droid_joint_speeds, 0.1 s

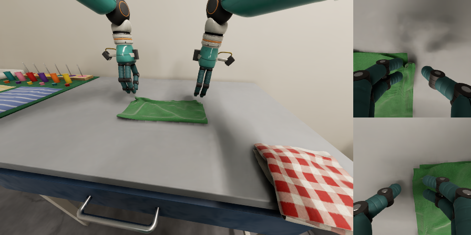R joints 98 24 -72 49 84 -76 -137, 632 -9 814, 7 13 -99, -100 -3 -8, 32, tips 0 -25 146, 12 24 147, -12 24 146. L joints 108 49 -109 56 -60 69 25, 617 252 814, -8 -4 -100, 100 4 -8, 27, tips 0 23 146, 12 -22 147, -12 -22 147. Torso joints 430. Base. Head 9 34. Camera 190 12 982, 82 12 -57, 15 -99 0

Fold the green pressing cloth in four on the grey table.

[0.19, -0.05, -0.05, 0.09, -0.09, -0.31, 0.76, 0.59, 0.000, 0.000, 0.000, 0.000, 0.000, 0.000, 0.000, 0.000, 0.000, 0.08, 0.38, 0.13, 0.39, 0.05, -0.12, -0.09, 0.76, 0.000, 0.000, 0.000, 0.000, 0.000, 0.000, 0.000, 0.000, 0.000, 0.000, 0.000, 0.000, 0.00, 0.00, 0.00]
